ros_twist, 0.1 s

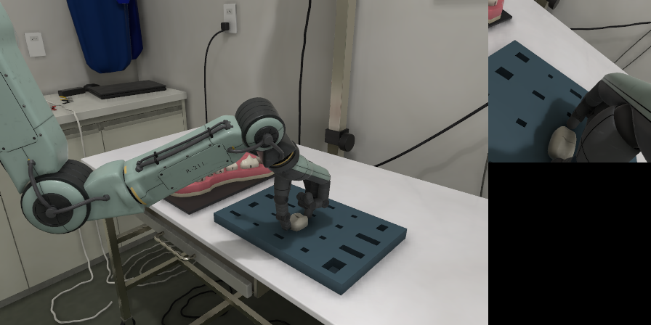R 587 -137 807, 0 0 -100, 99 13 0, 29, tips 19 23 149, 20 90 150, 8 52 89, -13 48 80. Camera 138 -660 1209, 48 79 -38, 85 -53 -3

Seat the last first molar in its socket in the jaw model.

twist: {linear: {x: 0.000, y: 0.000, z: 0.000}, angular: {x: 0.00, y: 0.00, z: 0.00}}
gripper: {position: 0.023}
thumb: {thumb_x: 0.000, thumb_y: 0.023, thumb_z: 0.000}
index: {index_x: 0.000, index_y: 0.000, index_z: 0.000}
middle: {middle_x: 0.000, middle_y: 0.000, middle_z: 0.000}
ring: {ring_x: 0.000, ring_y: 0.000, ring_z: 0.000}
